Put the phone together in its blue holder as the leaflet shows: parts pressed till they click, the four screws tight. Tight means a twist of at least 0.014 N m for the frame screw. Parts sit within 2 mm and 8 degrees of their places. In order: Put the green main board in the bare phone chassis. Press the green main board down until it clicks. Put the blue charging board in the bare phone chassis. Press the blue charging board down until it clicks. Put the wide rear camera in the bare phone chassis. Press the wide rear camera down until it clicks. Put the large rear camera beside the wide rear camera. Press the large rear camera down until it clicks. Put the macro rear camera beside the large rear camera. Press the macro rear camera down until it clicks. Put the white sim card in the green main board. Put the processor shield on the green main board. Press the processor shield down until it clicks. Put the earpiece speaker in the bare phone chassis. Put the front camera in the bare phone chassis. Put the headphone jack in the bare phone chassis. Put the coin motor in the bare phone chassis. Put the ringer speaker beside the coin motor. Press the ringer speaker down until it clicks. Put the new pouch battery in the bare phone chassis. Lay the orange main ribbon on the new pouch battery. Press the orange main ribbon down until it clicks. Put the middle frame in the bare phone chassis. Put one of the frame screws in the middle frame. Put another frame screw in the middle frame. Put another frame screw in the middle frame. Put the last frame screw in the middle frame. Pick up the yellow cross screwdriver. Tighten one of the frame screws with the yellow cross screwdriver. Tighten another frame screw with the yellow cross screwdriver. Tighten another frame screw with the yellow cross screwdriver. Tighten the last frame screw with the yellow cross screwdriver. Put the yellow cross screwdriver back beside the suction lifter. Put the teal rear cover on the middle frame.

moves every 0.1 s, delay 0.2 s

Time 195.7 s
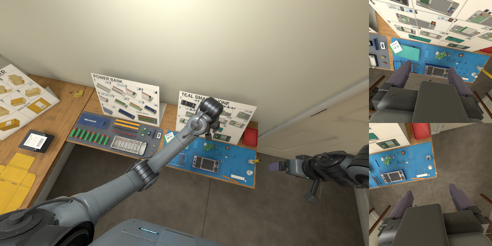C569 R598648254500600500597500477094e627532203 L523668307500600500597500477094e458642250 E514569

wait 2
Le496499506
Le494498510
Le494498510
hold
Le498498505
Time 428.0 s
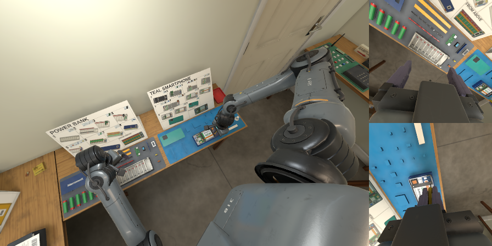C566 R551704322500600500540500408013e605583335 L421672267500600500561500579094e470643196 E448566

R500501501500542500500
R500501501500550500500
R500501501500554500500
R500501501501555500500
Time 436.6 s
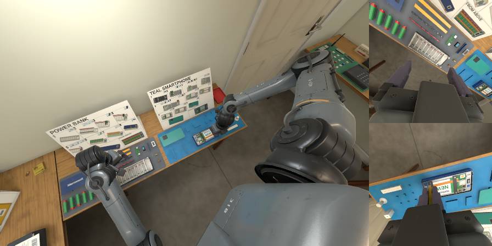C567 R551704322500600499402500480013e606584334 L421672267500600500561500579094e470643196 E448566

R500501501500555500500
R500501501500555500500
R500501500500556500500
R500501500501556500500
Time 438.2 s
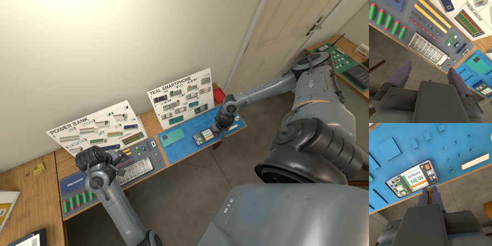C567 R551705322500600500600500509013e607585333 L421672267500600500561500579094e470643196 E448566

R500498500500497500500
R500497500500496500500
R500498500500486500500
R500499499500472500500
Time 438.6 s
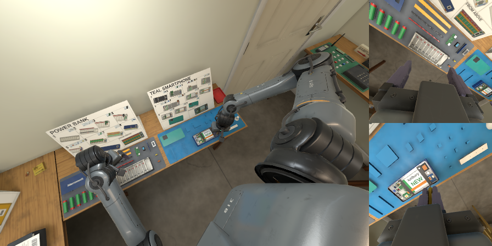C567 R551704322500600500599500511013e607584333 L421672267500600500561500579094e470643196 E448566

R500500499500458500500
R500500500500449500500e498496503
R500500501500446500500
R500500501500446500500
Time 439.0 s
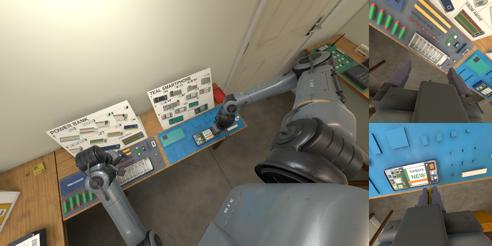C567 R551704322500600500571500570013e606584334 L421672267500600500561500579094e470643196 E448566

R502500499500446500500
R501500500500445500500
R500500501500445500500
R499500501500445500500
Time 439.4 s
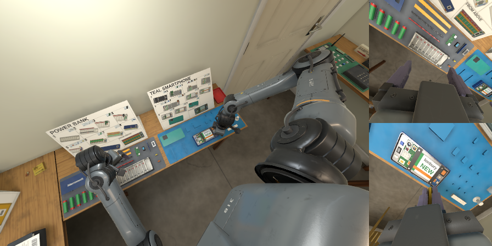C567 R552704322500600500496500600013e606583334 L421672267500600500561500579094e470643196 E448566

R500500500500445500500
R500500500500445500500
R500500501500445500500
R500500501500445500500
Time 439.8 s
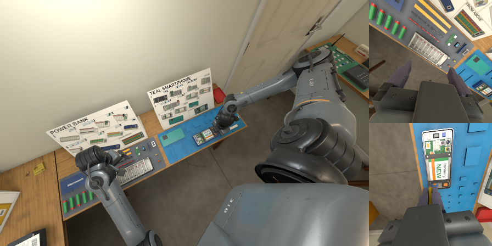C566 R552704322500600500423500564013e606583334 L421672267500600500561500579094e470643196 E448566

R500500500500445500500
R500500499500445500500
R499500500500445500500
R499500500500445500500
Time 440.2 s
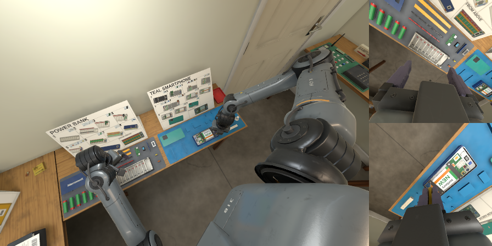C566 R552704322500600500400500496013e606583334 L421672267500600500561500579094e470643196 E448566

R500500500500445500500
R500499500500445500500
R500499500500445500500
R500500500500446500500
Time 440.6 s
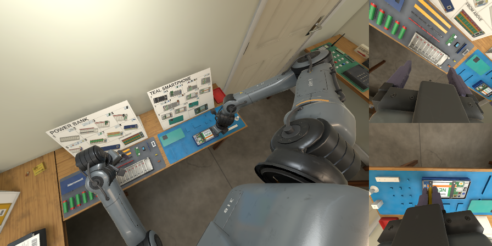C566 R551704322500600500436500423013e606583334 L421672267500600500561500579094e470643196 E448566

R500500499500452500500
R500500499500461500500
R500501500500479500500
R500501500499496500500
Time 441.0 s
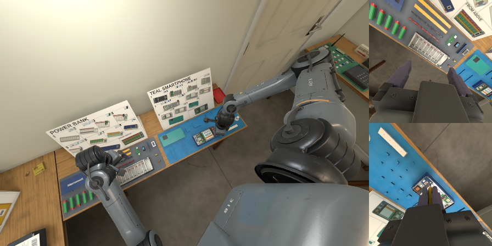C566 R551704322500600500503500400013e606583334 L421672267500600500561500579094e470643196 E448566

R500502500
R500503500
R500502500
hold
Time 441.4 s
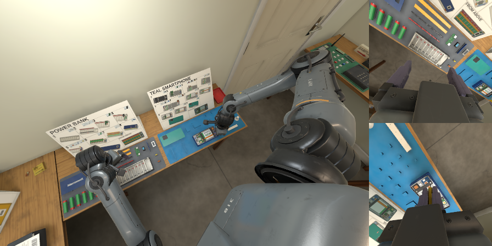C566 R551705322500600499507499400013e605584334 L421672267500600500561500579094e470643196 E448566

hold
R500501500501514500500
R500501500501530500500
R500501501500542500500
R500501501500551500500
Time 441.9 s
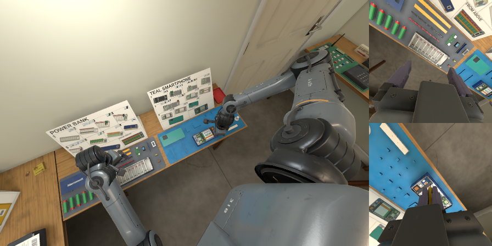C566 R551705322500600500485500401013e605584334 L421672267500600500561500579094e470643196 E448566

R500501500501555500500
R500501500501556500500e499499501
R500501501500556500500
R500501501500556500500
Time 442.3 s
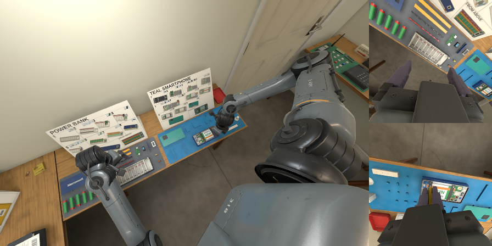C566 R551705322500600500419500442013e606583334 L421672267500600500561500579094e470643196 E448566

R500501500501556500500
R500501500501556500500
R500501500500556500500
R500501500500555500500
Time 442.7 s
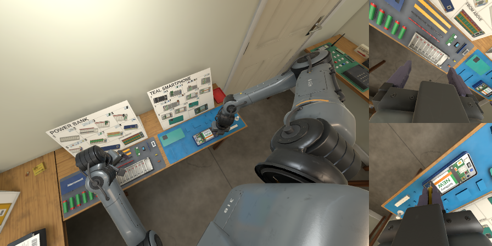C566 R551705322500600500406500533013e606584334 L421672267500600500561500579094e470643196 E448566

R500501500500555500500
R500500500500556500500
R500500500500556500500
R500501500500555500500
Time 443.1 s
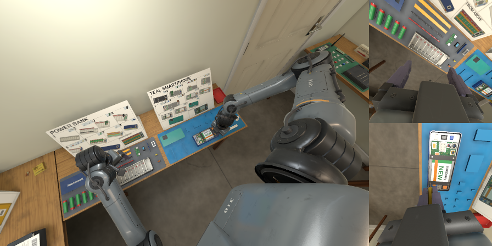C566 R552705322500600500452500588013e606584334 L421672267500600500561500579094e470643196 E448566

R500501500500555500500
R500500500500555500500
R500500500500555500500
R500500500500556500500
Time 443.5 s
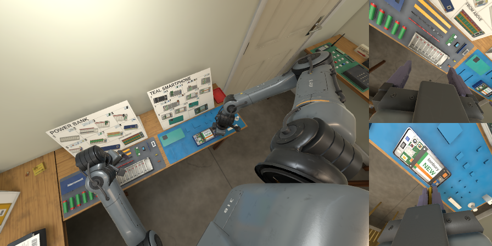C566 R552705322500600500534500594013e607584333 L421672267500600500561500579094e470643196 E448566

R500500500500556500500e497500501
R500500500500554500500
R500500500500548500500
R500500500500539500500
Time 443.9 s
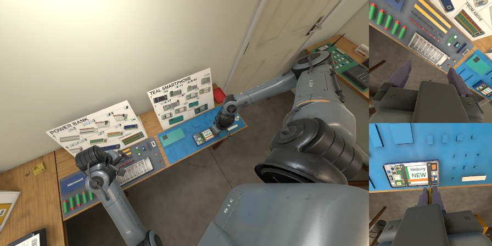C566 R551705322500600500593500538013e606584333 L421672267500600500561500579094e470643196 E448566

hold
R500500500500502500500
R500498500
R500497500500497500500
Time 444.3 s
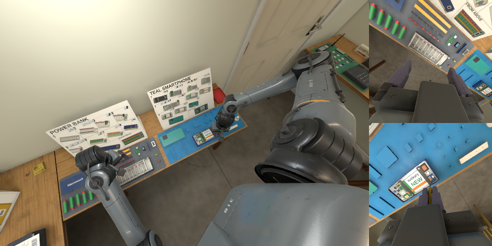C567 R551705322500600500600500505013e606584333 L421671267500600500561500579094e470643196 E448566

R500498500500486500500
R500499500500471500500
R500500500500458500500
R500500500500450500500
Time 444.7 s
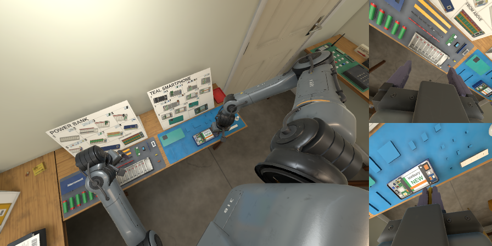C566 R551704322500600500593500536013e607584333 L421671267500600500561500579094e470643196 E448566

R500500500500447500500
R500500500500445500500
R500500501500445500500
R500500501500445500500
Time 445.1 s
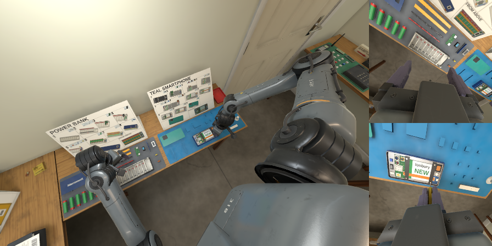C566 R552704322500600500547500588013e606583333 L421671267500600500561500579094e470643196 E448566

R500500500500445500500
R501500500500445500500
R500500500500445500500
R500500500500445500500
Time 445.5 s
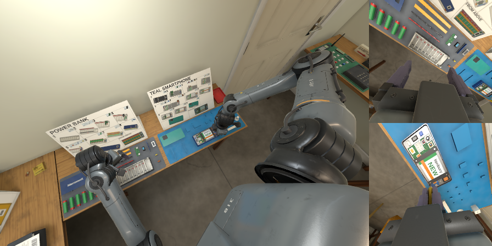C566 R552704322500600500466500594013e606583334 L421671267500600500561500579094e470643196 E448566

R500500500500445500500
R500500501500445500500
R499499501500445501500
R499500500500445501500
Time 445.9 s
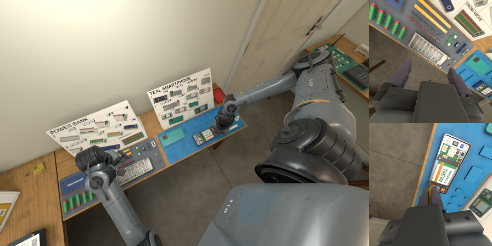C566 R552704322501600500407501537013e606583334 L421671267500600500561500579094e470643196 E448566

R500500500500445500500
R500500500500445500500
R500500500500445500500
R500500500500445500500
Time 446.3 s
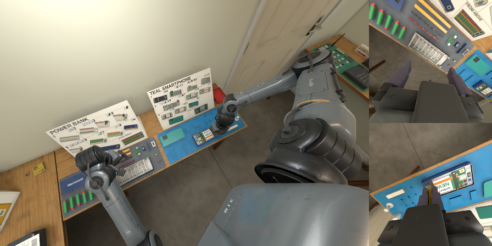C567 R551704322500600500410500456013e606583334 L421671267500600500561500579094e470643196 E448566

R500500499500445500500
R499500500500446500500e497497503
R499500500500452500500
R500499501500461500500
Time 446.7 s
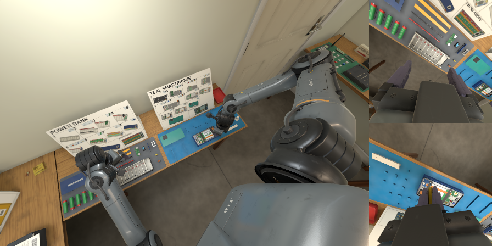C566 R551704322500600500472500404013e605583334 L421671267500600500561500579094e470643196 E448566

R501500499500479500500
R500501499500496500500
R500502500
R500503500
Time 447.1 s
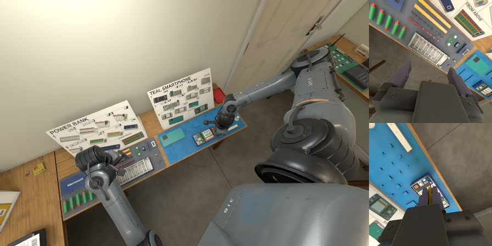C566 R551704322500600500507500400013e605583335 L421672267500600500561500579094e470643196 E448566

R500502500
hold
hold
R500501500500502500500
hold
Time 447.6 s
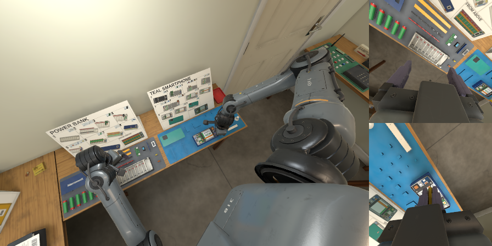C566 R551704322500600500507500400013e605583335 L421672267500600500561500579094e470643196 E448566

R499501499500499500500
R499501499500497500500
R499501499500500501500
R499501499500503501500
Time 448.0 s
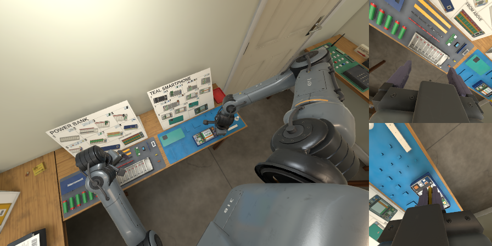C566 R551704322501600500507500400013e605583335 L421672267500600500561500579094e470643196 E448566

R499501499500501500500
R499501499499497500500
R499501499499499500500
R500501499500503500500
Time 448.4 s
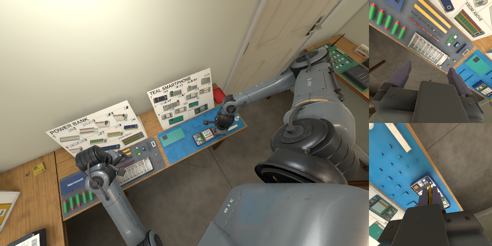C566 R551704322500600500507500400013e605583335 L421672267500600500561500579094e470643196 E448566

R500501500500502501500
R500501500500499501500
R500501500500499500500
hold
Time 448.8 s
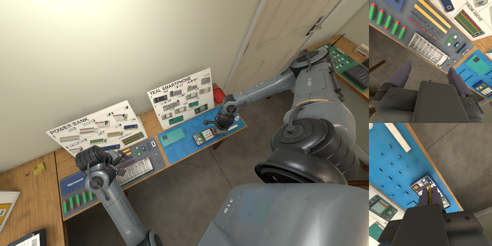C566 R551704322500600500506500400013e605583334 L421672267500600500561500579094e470643196 E448566

hold
hold
R501501500500502500500
hold
R501501499500499500500
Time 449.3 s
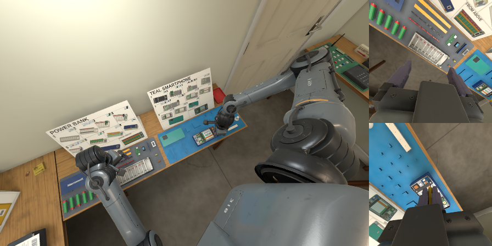C566 R551704322500600500505500400013e605583334 L421672267500600500561500579094e470643196 E448566

R501501499500496500500
R501501499500499500500
R502501499500504499500
R502501499500501499500
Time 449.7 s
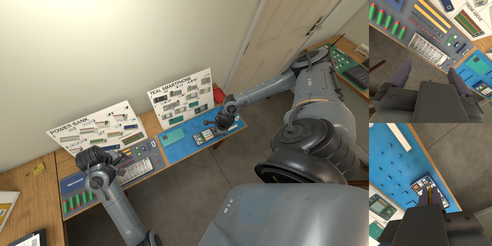C566 R551704322499600500507500400013e605583334 L421672267500600500561500579094e470643196 E448566

R501501499500497500500
R501501500499499500500
R500500500499503500500
R500500500500502499500
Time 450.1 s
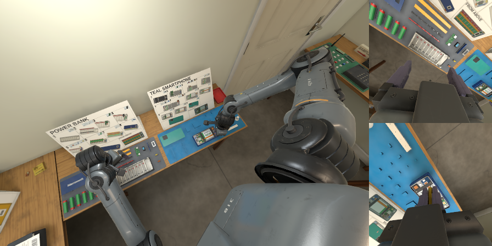C566 R552705322500600500506500400013e605583334 L421672267500600500561500579094e470643196 E448566

R499500500500499499500
hold
hold
hold
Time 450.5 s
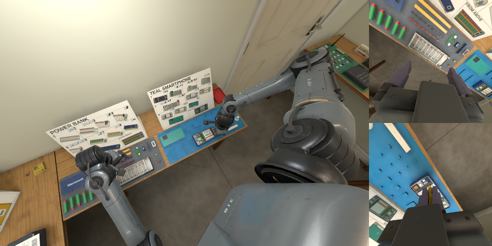C567 R551705322501600500506500400013e605583335 L421672267500600500561500579094e470643196 E448566

R500500500500513501500
R500500500500528501500
R500500500500541500500
R500500500500549499500
R500500500500552500500
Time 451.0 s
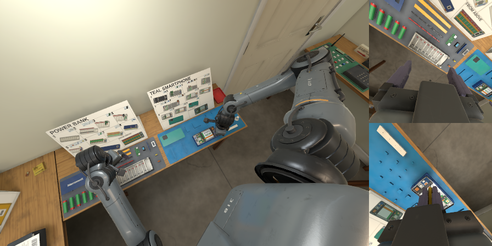C566 R551705322500600500477499403013e605583334 L421672267500600500561500579094e470643196 E448566

R500500501501553500500
R500500501500553500500
R500500500500553500500
R500501500500553500500
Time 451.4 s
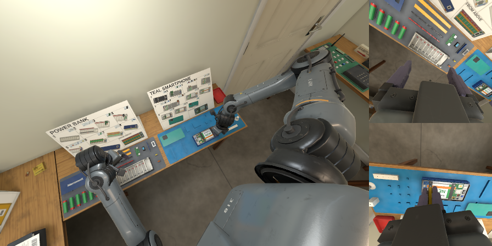C566 R551705322500600500410500457013e606583334 L421672267500600500561500579094e470643196 E448566

R500501500500553500500
R500501500500553500500
R500501500500553500500
R500501500500553500500
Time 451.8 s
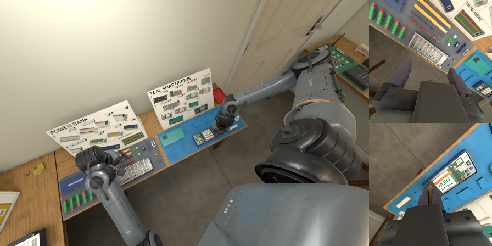C566 R552705322500600500407500536013e606584334 L421672267500600500561500579094e470643196 E448566

R500501500500554500500
R500501500500554500500
R500501499500553500500
R500501499500553500500
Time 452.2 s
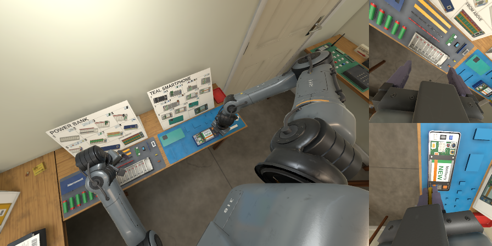C566 R552705322500600500453500588013e606584333 L421672267500600500561500579094e470643196 E448566

R500501499500553500500
R500501499500553500500
R500501500500553500500
R500501500499553500500
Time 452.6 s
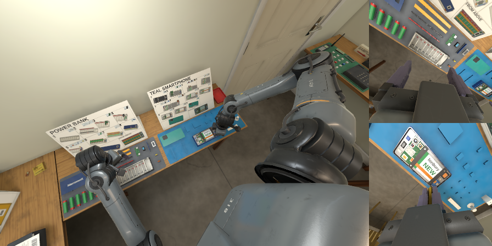C566 R552705322500600501541500591013e607584333 L421672267500600500561500579094e470643196 E448566

R500501500500552500500e497499502
R500501499500547500500
R500501499500538500500
R500501499500522500500
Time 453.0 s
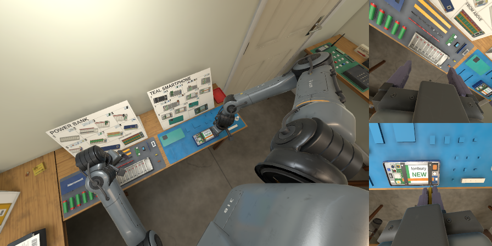C566 R552705322500600500593500537013e606584333 L421672267500600500561500579094e470643196 E448566

hold
hold
hold
hold
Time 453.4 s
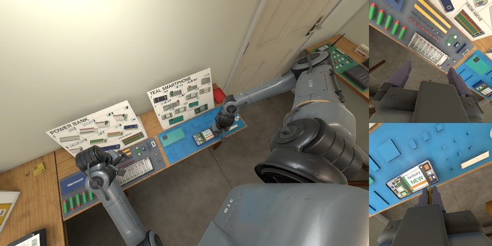C566 R552705322500600500598500518013e606584333 L421672267500600500561500579094e470643196 E448566

R500501500500510500500
R500501500500518500500
R500500500500510500500
R500500500500500500500
R500498500
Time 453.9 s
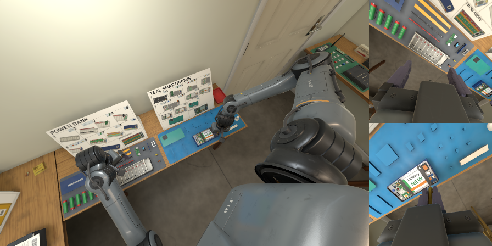C566 R551705322500600500600500504013e606584333 L421672267500600500561500579094e470643196 E448566

R500497500500497500500
R500498500500486500500
R500499500500472500500
R500499500500459500500
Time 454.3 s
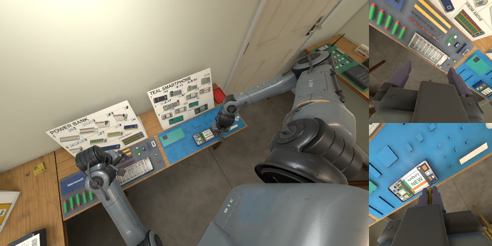C566 R552704322500600500599500514013e607584333 L421672267500600500561500579094e470643196 E448566

R500500500500450500500
R500500500500446500500
R500500500500445500500
R501500500500445500500
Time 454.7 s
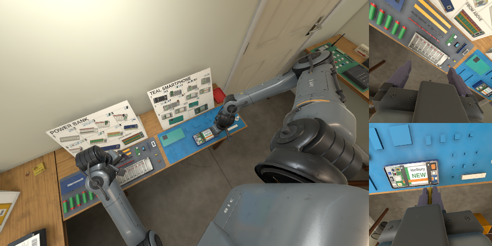C566 R551704322500600500565500576013e607584333 L421672267500600500561500579094e470643196 E448566

R501500500500445499500
R500500500500445499500
R500500500500445500500
R500500501500445500500
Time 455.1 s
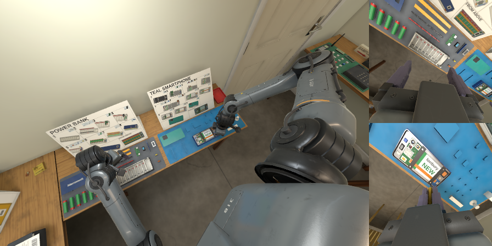C566 R552704322500600500487500599013e606584334 L421672267500600500561500579094e470643196 E448566

R500500501500445500500
R499500500500445500500
R500500500500445500500
R500500500500445500500
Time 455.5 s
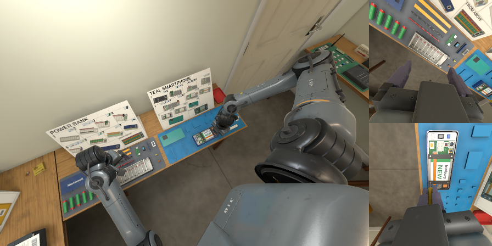C566 R552704322500600500424500565013e606583334 L421672267500600500561500579094e470643196 E448566

R500500500500445500500
R500500500500445500500
R500500500500445500500
R499500500500445500500
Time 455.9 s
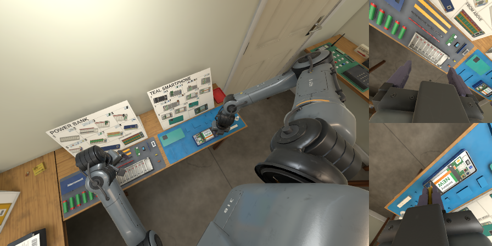C566 R552704322500600500401500487013e606583334 L421672267500600500561500579094e470643196 E448566

R499500500500445500500
R499500500500445500500
R500500500500446500500
R500500500500452500500
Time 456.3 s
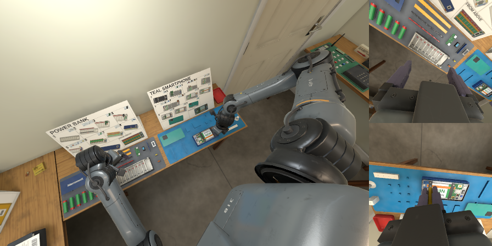C566 R551704322500600500453500412013e606583334 L421672267500600500561500579094e470643196 E448566

R500500500500461500500
R500500500500479500500
R500501500500496500500
R500502500
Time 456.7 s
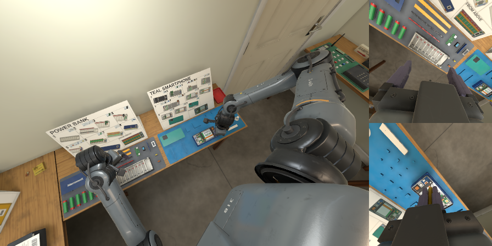C566 R551704322500600500506500400013e606583334 L421672267500600500561500579094e470643196 E448566

R500502499
R500502500
hold
hold
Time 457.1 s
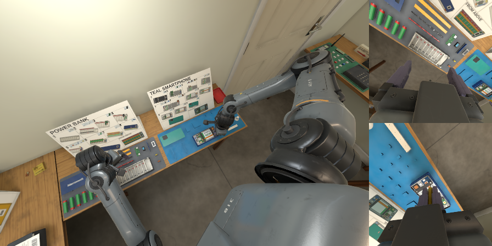C566 R551705322500600500506500400013e606584334 L421672267500600500561500579094e470643196 E448566

R501501499500502500500
R501501499500503500500
R501501499500499500500
R501501499499496500500
R501501499499499500500
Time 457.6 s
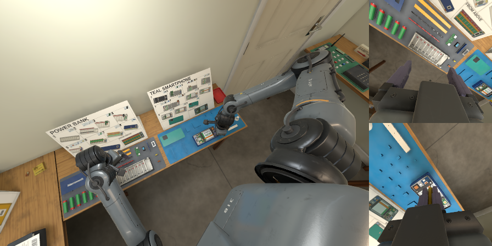C566 R551705322500600500505501400013e606583334 L421672267500600500561500579094e470643196 E448566

R501501499500503499500
R501501499500501499500
R501501499500497500500
R501501499500499500500
